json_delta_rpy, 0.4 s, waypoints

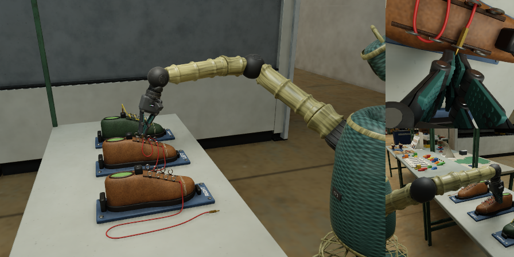R 899 -315 945, 33 16 -93, 91 20 35, 2. Camera 767 969 1426, -6 -94 -35, -100 7 -1

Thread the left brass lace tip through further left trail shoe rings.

{"arm": {"position": {"x": 4.1, "y": -28.0, "z": 3.6}, "rotation": {"roll": 0.1, "pitch": 0.7, "yaw": -0.6}, "grip": 0.00}}
